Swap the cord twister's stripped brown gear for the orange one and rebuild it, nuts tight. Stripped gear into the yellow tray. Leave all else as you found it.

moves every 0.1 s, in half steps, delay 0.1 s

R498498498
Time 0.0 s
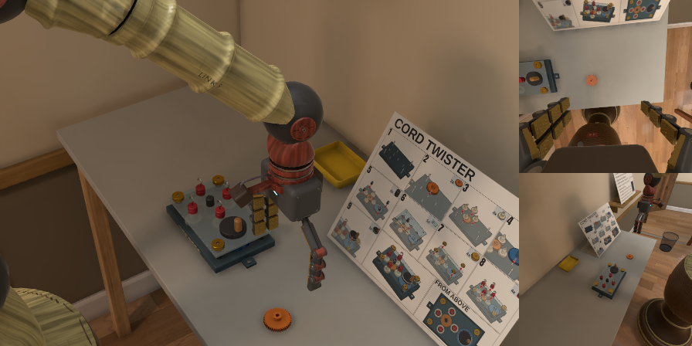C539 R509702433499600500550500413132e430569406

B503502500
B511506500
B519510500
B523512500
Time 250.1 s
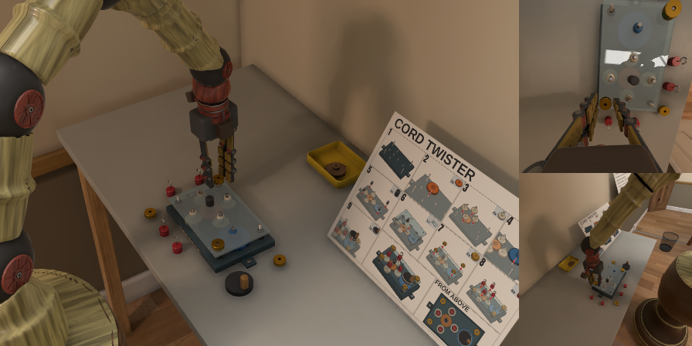C539 R474744536500600500428500430032e440598471

R497496496500392500500
R500496498500392500500
R500496498500390498500
R500496498500392498500
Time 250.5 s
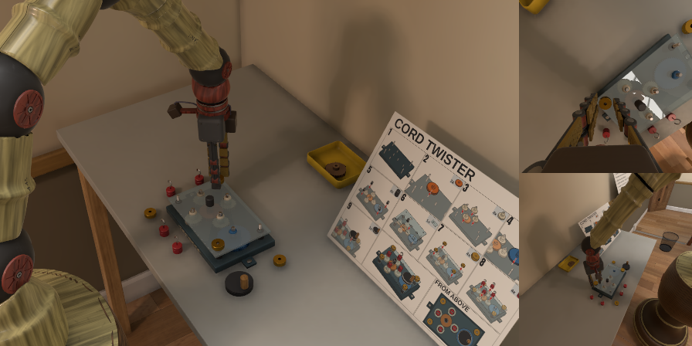C539 R474744535500600500501500400032e440598471

R499496496500392498500
R500496498500392500500
R500496498500392500500
R500496498500392498500
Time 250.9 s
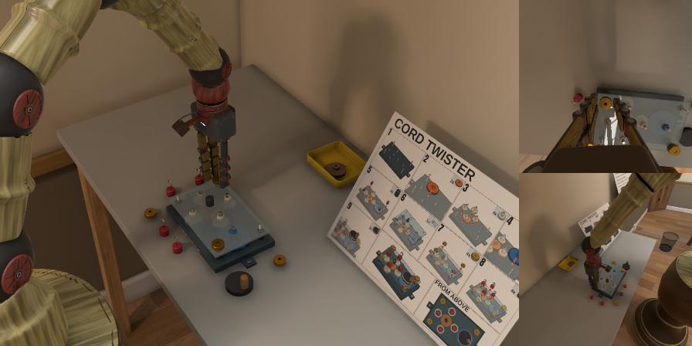C539 R474744535500600500573500431032e440597471

R499496496500392498500
R497496496500392498500
R500496498500392498500
R500498498500390498500
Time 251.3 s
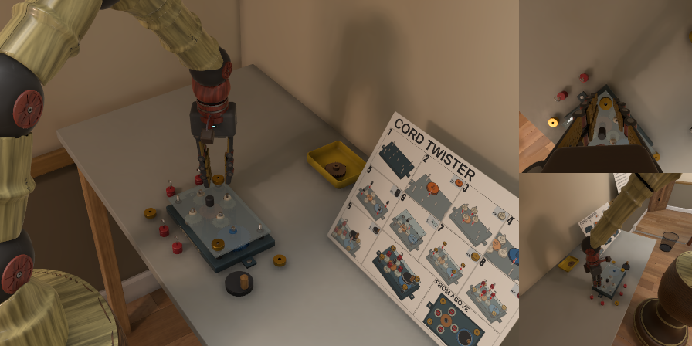C539 R474744535500600500600500505032e440597471

R500498498500392498500
R499496496500392498500
R497494496500392500500
R498496498498392500500
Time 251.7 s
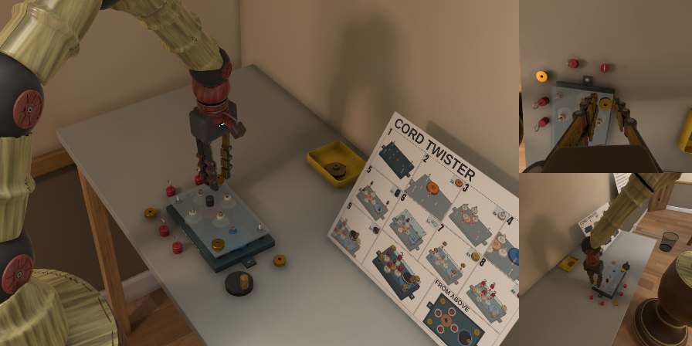C539 R474744535500600500565499576032e440597471

R500496498500392498500
R500496498500392498500
R499496496500392498500
R499496496500394498500
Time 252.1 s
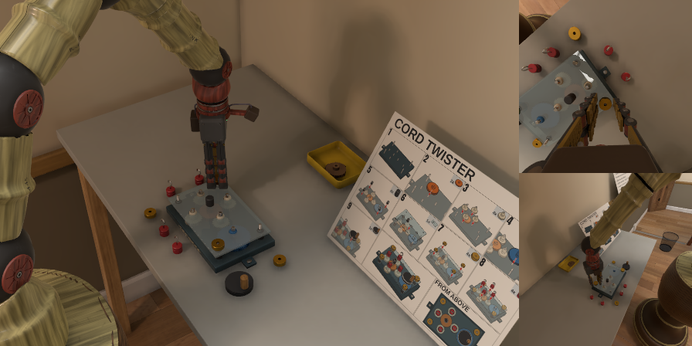C539 R474744536500600500491500600032e440598471

R499496496500406500500
R500496498500426500500
R500496498500458500500
hold
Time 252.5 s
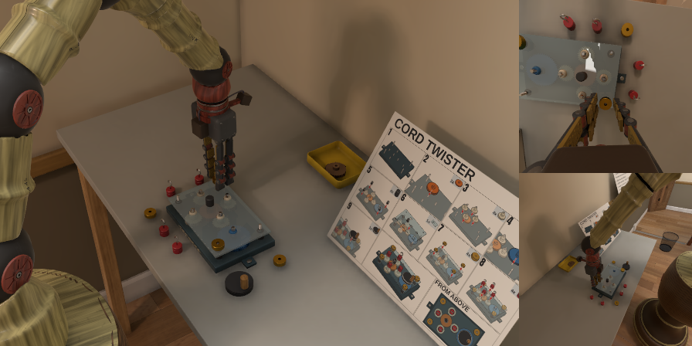C539 R474744535500600500430500571032e440598471

hold
R497496496500500500468
hold
hold
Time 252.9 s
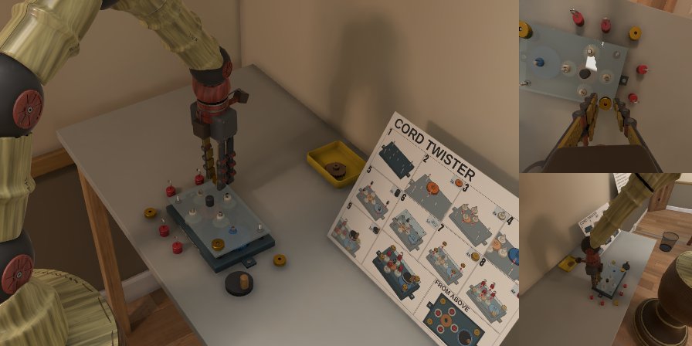C539 R474744535500600500425500566032e440598471

R500498498
hold
hold
hold
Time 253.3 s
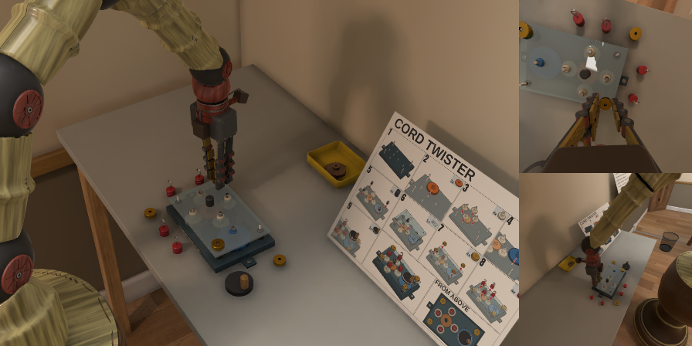C539 R474744535500600500425500566025e440598471

hold
hold
hold
R500496498502530500500
R500496498502562500500
